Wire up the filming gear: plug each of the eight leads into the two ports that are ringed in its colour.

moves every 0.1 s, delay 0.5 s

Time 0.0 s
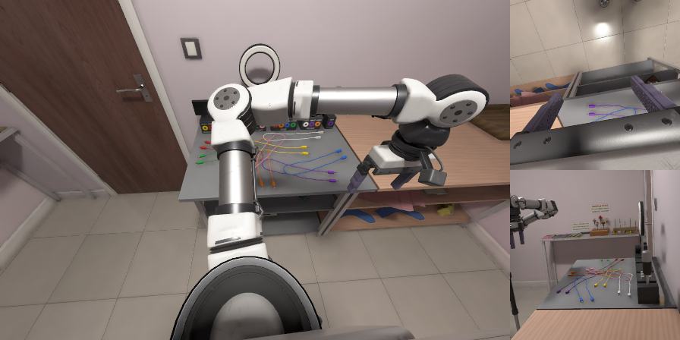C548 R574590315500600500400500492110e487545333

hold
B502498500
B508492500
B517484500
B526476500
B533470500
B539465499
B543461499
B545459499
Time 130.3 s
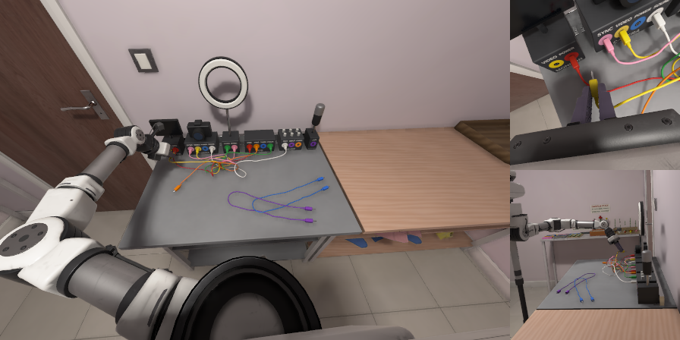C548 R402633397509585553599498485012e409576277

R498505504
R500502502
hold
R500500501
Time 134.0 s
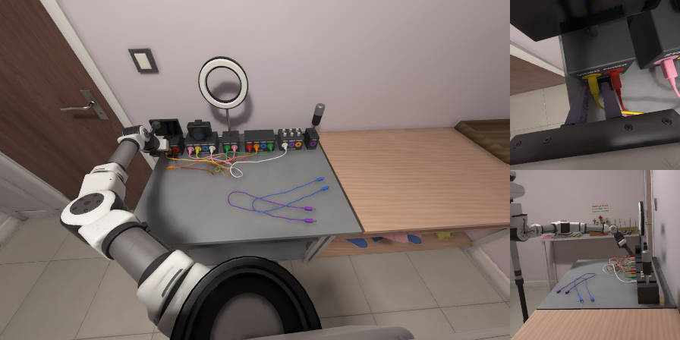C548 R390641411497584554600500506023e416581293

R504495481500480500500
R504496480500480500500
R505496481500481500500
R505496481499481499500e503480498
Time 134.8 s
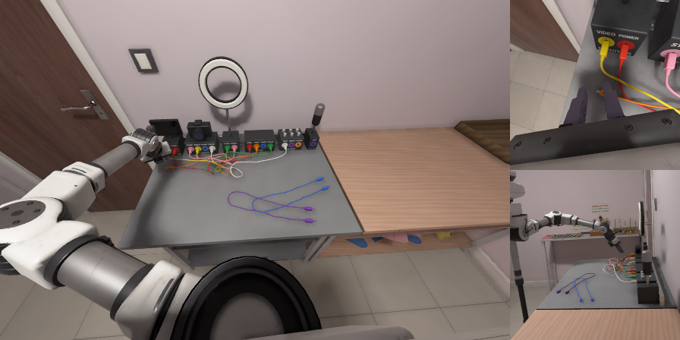C548 R392636393473584547586499551026e410564278

R512502486500480500500
R514505494500481500500
R514508503499481499500
R510510511499480499500
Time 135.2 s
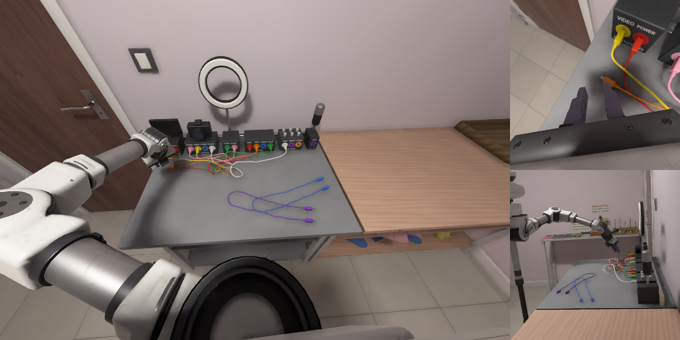C548 R395634385461584537569499573026e411557277

R506510515500480500500
R502509517500481500500
R501508517500482500500
R500506516500483500500
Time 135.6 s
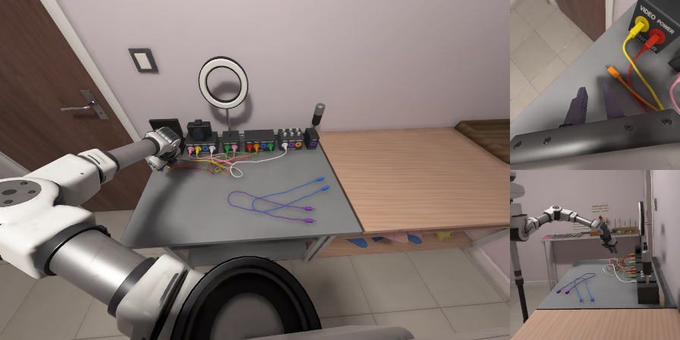C548 R400635381453584525546499589026e413555281

R500505513500486500500
R498503510500489500500
R498502508500492500500
R499501507500495500500
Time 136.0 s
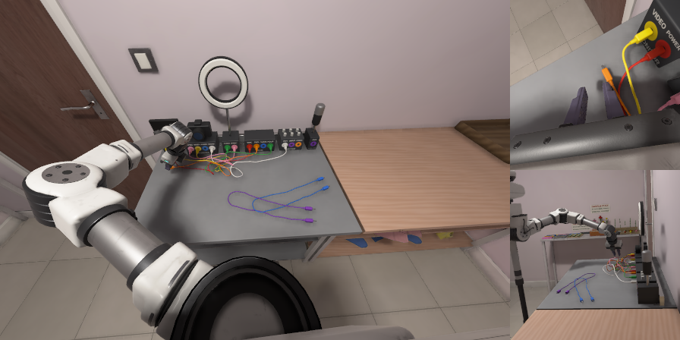C548 R402640388448585509517499599026e420561297

R500502506500497500500
R499501504
R499501503
hold
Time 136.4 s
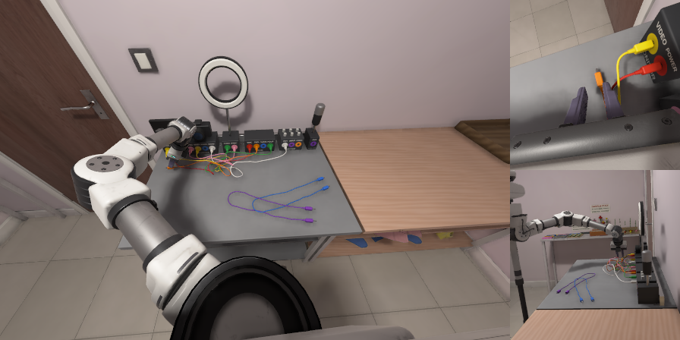C548 R402641392447585501501499600026e424565304

hold
hold
R497503499500500500492
R495507499
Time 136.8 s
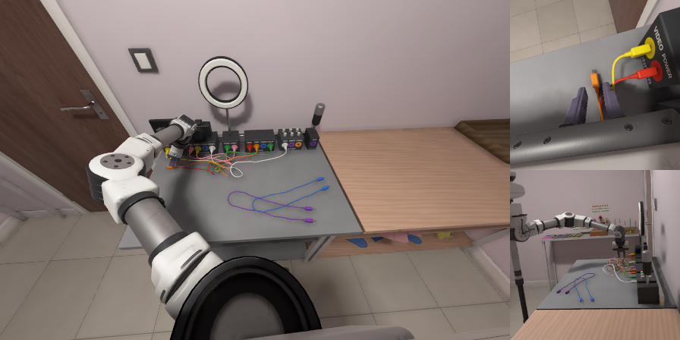C548 R401642394447585499497500600026e427567308

R494510499
R494510499
R495510498
R495511498
R496511499
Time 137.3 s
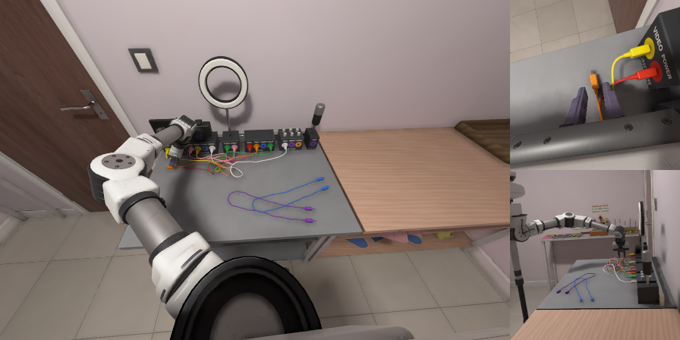C548 R401642394447585499497500600025e427567308

R497510500
hold
hold
R500500500
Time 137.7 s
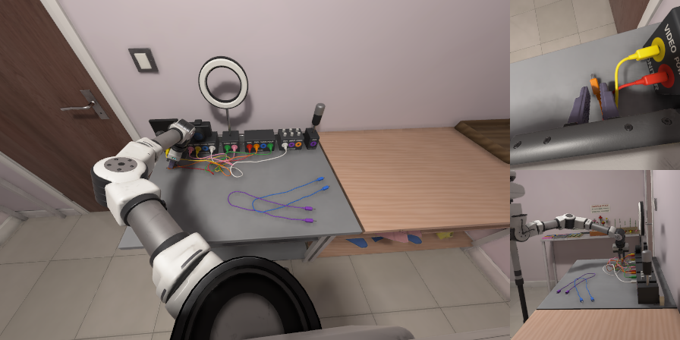C548 R399647394447585499497500600018e427570308

R500500500500500500482
hold
hold
hold
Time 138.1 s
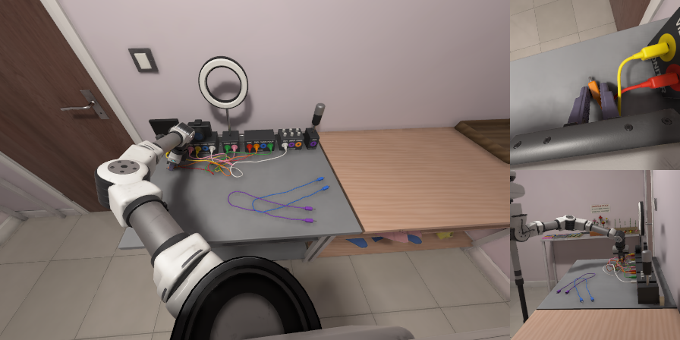C548 R397650394447585499497500600018e427572308

hold
hold
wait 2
R503496492500501500500
R508490482500503500500
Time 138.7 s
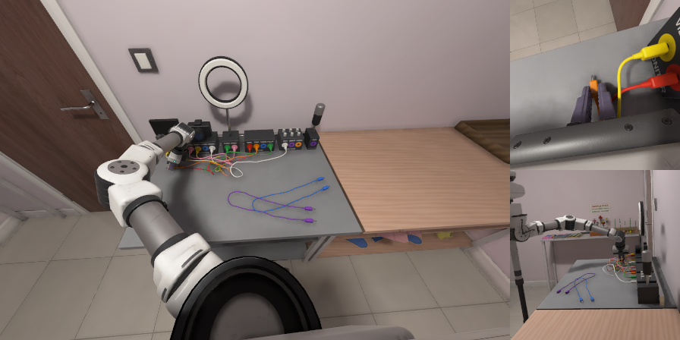C548 R397650394447585499497500600012e427572308

R516483471500508500500
R525478465500512500500
R535478465500515500500
R542479468500516500500
R548482475499517499500
R553484481499517499500
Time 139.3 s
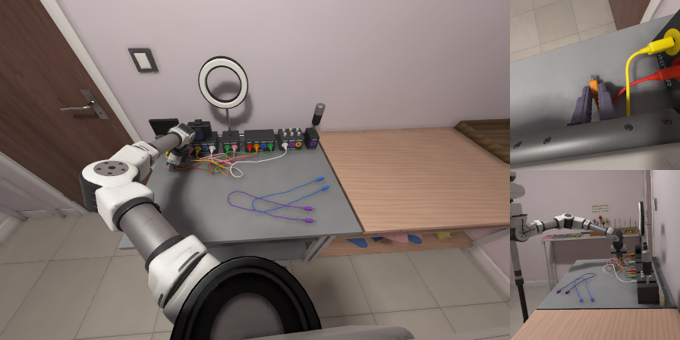C548 R400647389447585501500499600012e424569305

R556487487499517499500
R558489492500517500500e500499499
R559491497500517500500e501504505
R560494500500517500500e505502512
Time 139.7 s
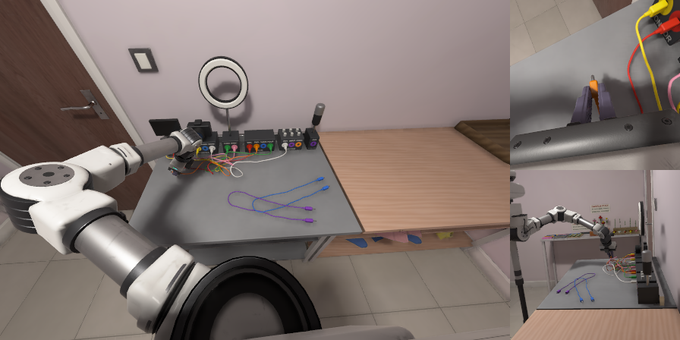C548 R416638374448585514524499597012e416554288

R560495504499517500500
R560496506499517499500
R559497509500518499500
R559498511500518499500
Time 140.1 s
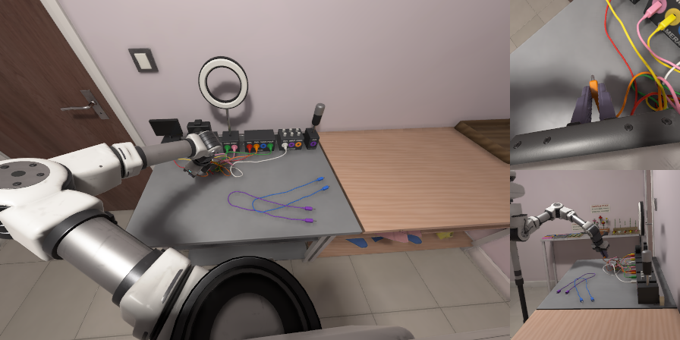C548 R437633369452585524544499590012e417550286

R559499513500517500500
R559500515500517500500
R559501517500518499500
R558501518500518499500
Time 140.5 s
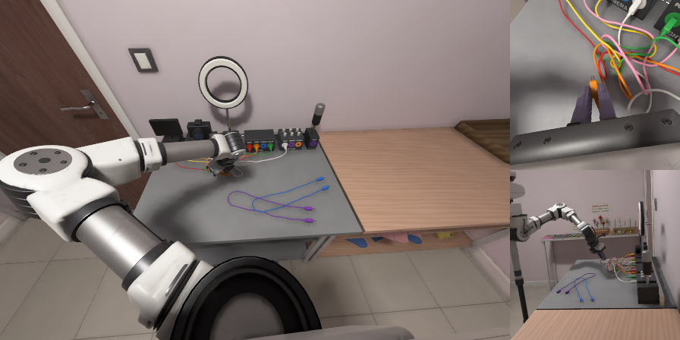C548 R461631371460585534564500577012e420550293

R556502520500517499500
R554503521500516500500e529505528
R551503521500516500500e530505526
R548503521501515500500
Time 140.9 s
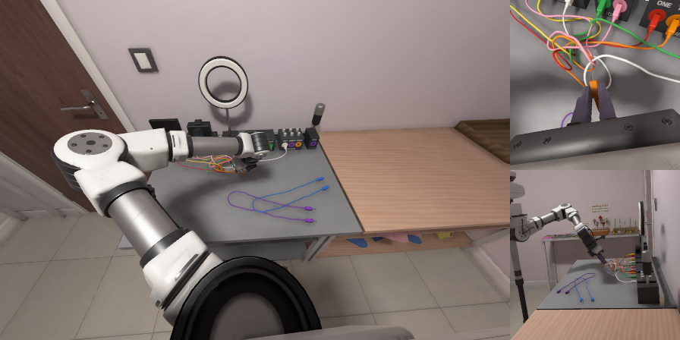C548 R485631376469585543581500558012e428552305

R544504521500514499500
R542504521500514499500
R538504521500513499500
R535504520501511500500
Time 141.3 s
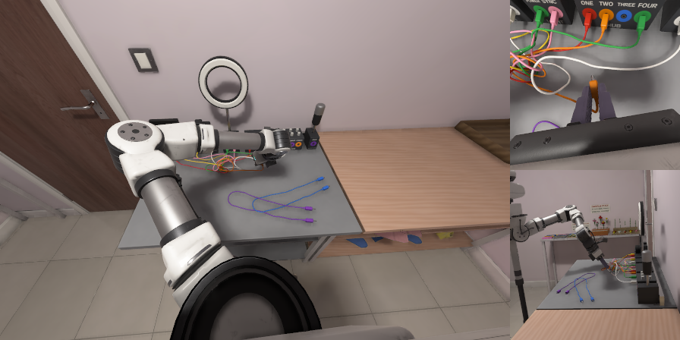C548 R508632384480585549593500537012e439555317

R529504517501509500500
R523503513500507500500
R515502510500504499500
R510501507500502499500
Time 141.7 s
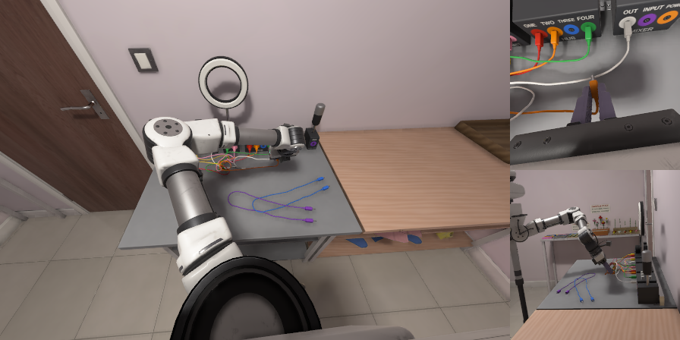C548 R526634392491585551598500518012e451558325

R505501504
R503500501
hold
hold
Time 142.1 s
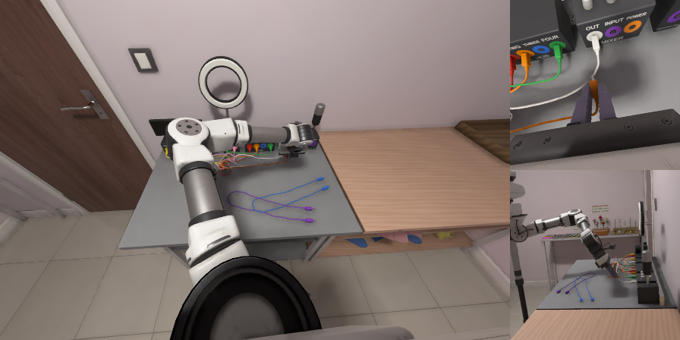C548 R537635398497585552600500506012e459561330

R500500501
hold
R501500501
R508501503
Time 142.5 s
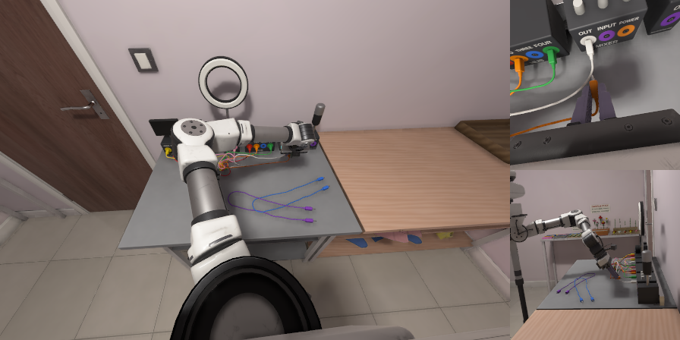C548 R539635400498585552600499505012e461563331

R515502507
R520503511
R521504513
R521505514
R520506515
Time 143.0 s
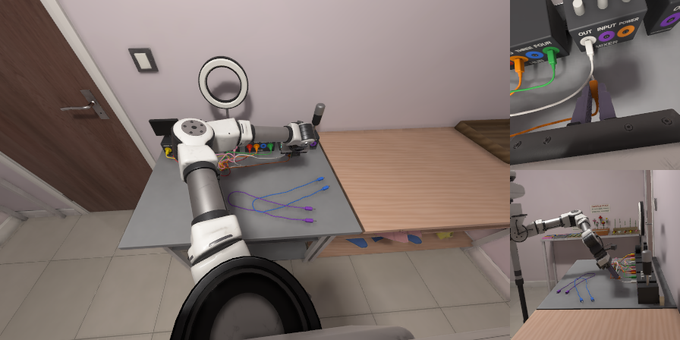C548 R539635400498585552600499505012e462563332

R519506517
R517507518
R514507518
R510506517
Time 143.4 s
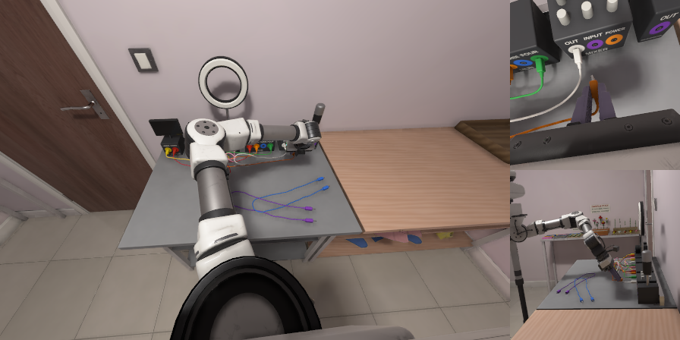C548 R546636404498585552600499505012e468565334

R506505514
R504504510
R502502506
R501500503
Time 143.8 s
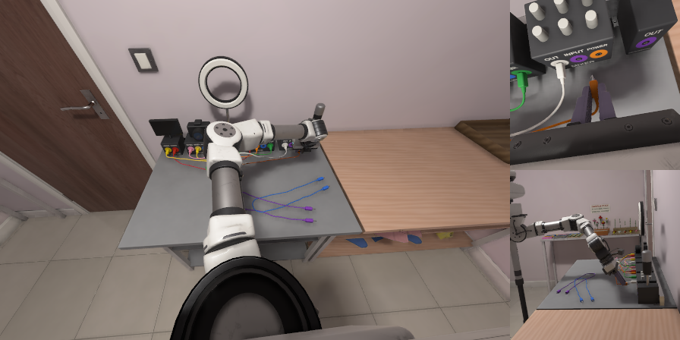C548 R555639411498585552600499505012e480570338

hold
hold
hold
R501500502
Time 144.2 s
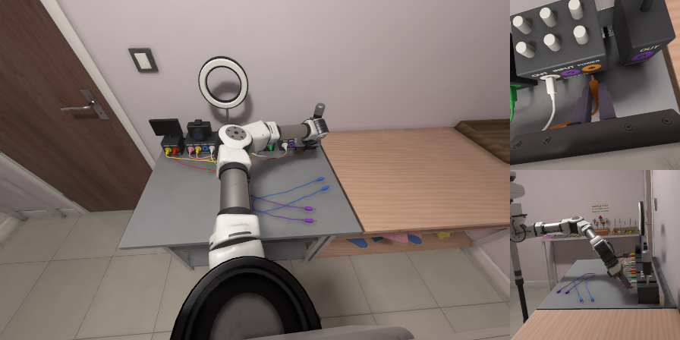C548 R557641416498585552600499505012e484572338

R501499504
R501499505
R500500506
R499501508
R499501510
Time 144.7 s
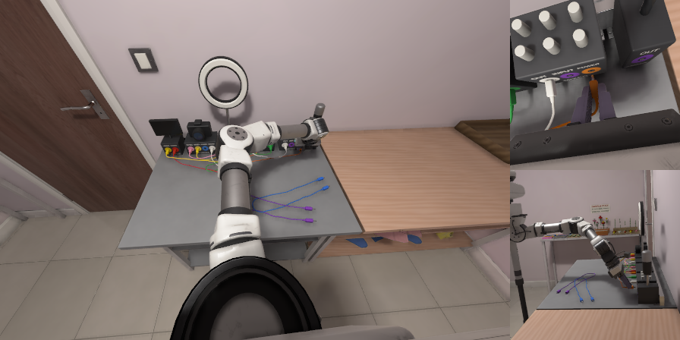C548 R557641417498585552600499505012e484572338

R500501511501499500500
R500501512
R500501509
R500501509
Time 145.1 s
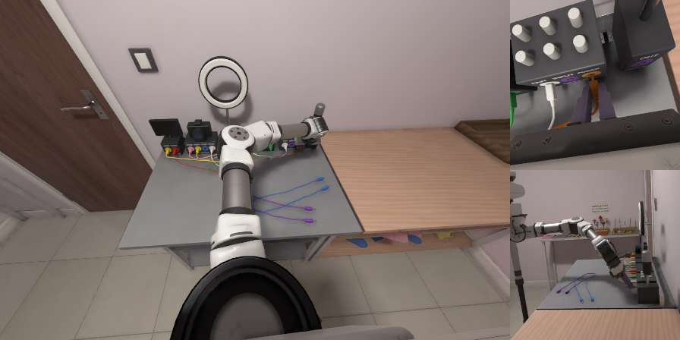C548 R557641419498585552600499505012e485572338

hold
hold
R500500504
R501500499
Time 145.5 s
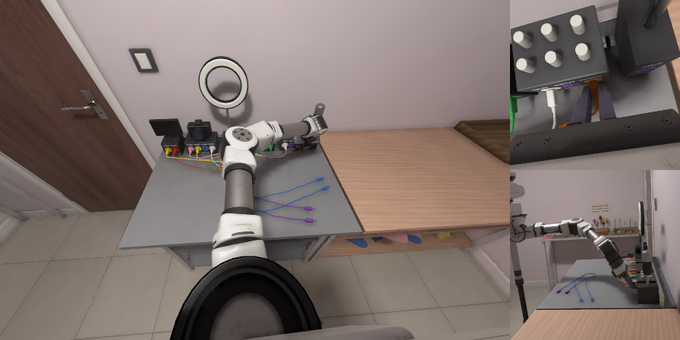C547 R557641422497586551600500506012e488573339

hold
R501499499
hold
hold
R501499499500500500511
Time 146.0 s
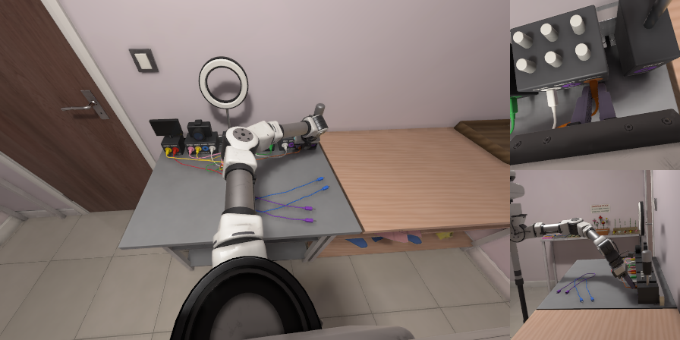C547 R557641421497586552600500506012e487573339

hold
hold
hold
R499497496
R499491488500501500500
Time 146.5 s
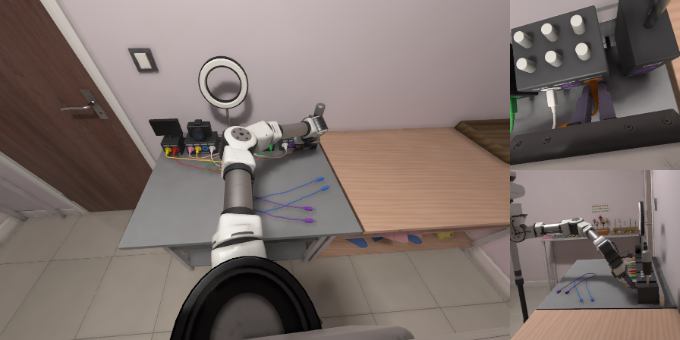C548 R557641421497585553600500506012e486573338

R499485479500505500500
R498483472500512500500e472482494
R498486469500517500503e468482492
R497489468500520500500
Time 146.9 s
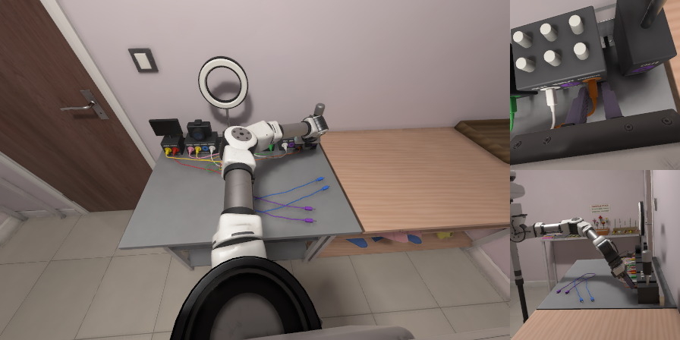C548 R557641421497585553600499506023e486573339

R497492468500520500500
R496493468499520500500
R496495468499520500500
R496496468500520500500
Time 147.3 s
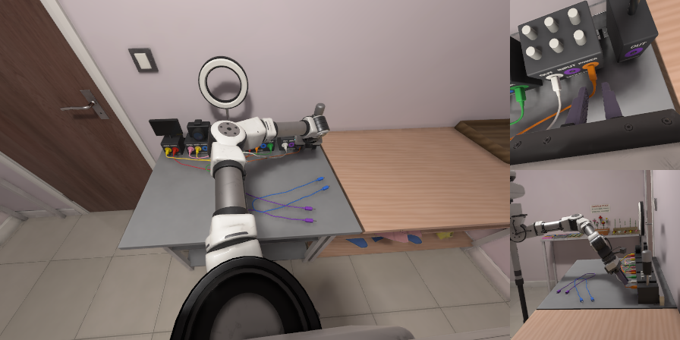C548 R557635412503585553600500495023e479568337

R496497467500520500500
R496498467500520500500
R495499467499520500500
R495500467499520500500
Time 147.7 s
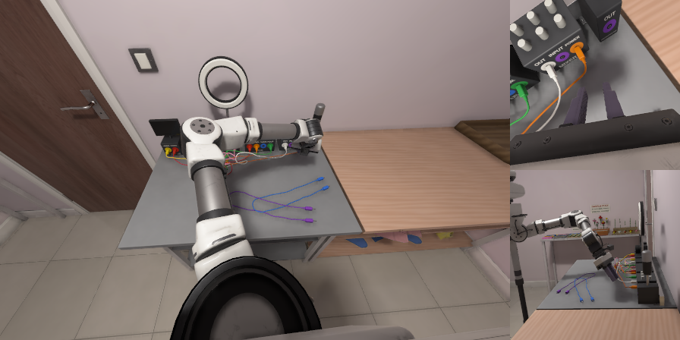C548 R555632397519585549593500464026e462562332

R495501468500520500500
R496502467500520499500
R496503467499520500500
R495503467499520500500
